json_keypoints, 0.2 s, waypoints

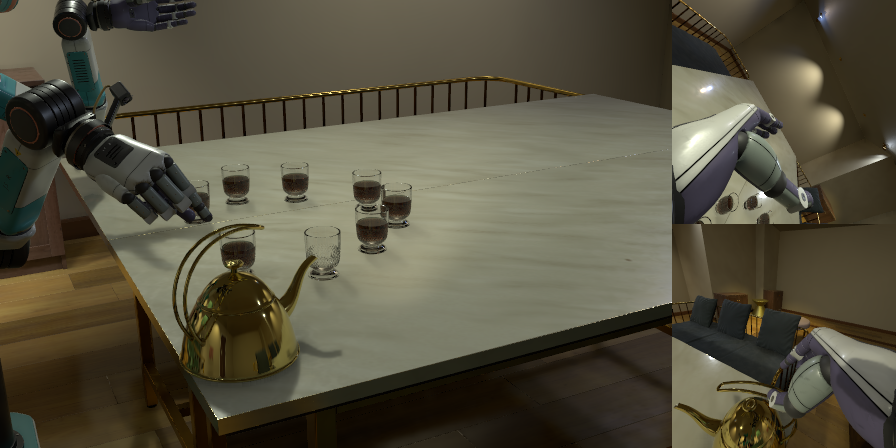R 325 -822 213, 61 -10 -79, 16 -96 24, 18, tips 15 22 122, 15 73 123, 6 36 87, -8 31 78, -18 33 70. L 525 4 420, 56 -81 17, -83 -55 12, 93, tips 15 10 122, 21 -103 119, 4 -105 123, -13 -106 119, -28 -101 98. Camera 83 -1775 521, 39 86 -32, 91 -42 -3
{"right": {"points": [252.0, -810.1, 307.2, 322.0, -803.9, 208.1, 328.0, -840.0, 217.2], "thumb": [14.7, 21.9, 122.3], "index": [15.3, 72.6, 123.3], "middle": [6.2, 36.4, 86.9], "ring": [-8.2, 31.3, 77.8], "little": [-18.4, 32.6, 70.0]}, "left": {"points": [456.8, 101.2, 398.9, 477.9, -26.8, 426.4, 571.2, 35.6, 412.9], "thumb": [15.0, 9.7, 122.0], "index": [21.3, -103.4, 119.1], "middle": [4.0, -104.9, 122.9], "ring": [-12.6, -105.6, 119.4], "little": [-28.4, -101.5, 98.4]}}

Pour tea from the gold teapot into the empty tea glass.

{"right": {"points": [251.1, -817.0, 307.7, 319.7, -808.1, 207.8, 327.3, -843.9, 217.0], "thumb": [14.7, 21.7, 122.3], "index": [15.3, 72.0, 122.8], "middle": [5.9, 36.0, 86.9], "little": [-18.0, 32.8, 70.2]}, "left": {"points": [456.9, 100.9, 398.8, 478.2, -27.1, 426.3, 571.4, 35.5, 412.8]}}
